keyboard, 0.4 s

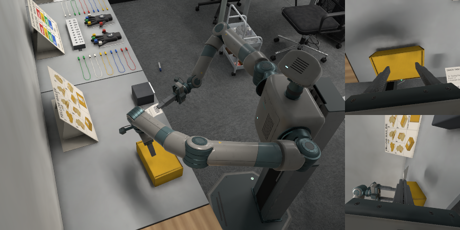R -21 1273 1180, -76 18 -62, 18 98 7, 0. L -65 1274 912, 19 98 9, -45 0 89, 90. Base. Camera 1427, 3 75 66, 100 -4 0

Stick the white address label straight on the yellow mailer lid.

R> d17 f1 s91 k1 q1 j1
